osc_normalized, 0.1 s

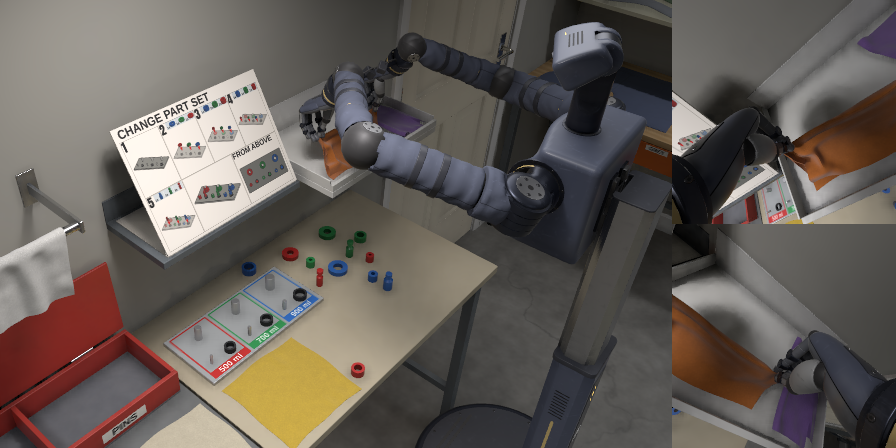R 642 -94 482, -5 0 -100, 100 -3 -5, 0, tips 15 40 125, 22 50 126, 3 47 125, -13 47 122, -27 48 109. L 656 119 483, -5 1 -100, -99 8 5, 0, tips 12 -51 123, 21 -47 125, 3 -50 126, -13 -47 122, -28 -49 109. Base. Camera -308 1377 1431, 46 -64 -62, -79 -61 4

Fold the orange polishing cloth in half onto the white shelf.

[-0.048, 0.000, 0.041, -0.002, -0.033, 0.000, 1.00, 0.000, 0.000, 0.000, 0.000, 0.000, 0.000, 0.000, 0.000, 0.000, 0.000, 0.000, 0.000, 0.000, 0.000, 0.000, -0.050, 0.000, 0.044, -0.001, -0.027, 0.000, 1.00, 0.000, 0.000, 0.000, 0.000, 0.000, 0.000, 0.000, 0.000, 0.000, 0.000, 0.000, 0.000, 0.000, 0.000, 0.000, 0.000, 0.000, 0.000]
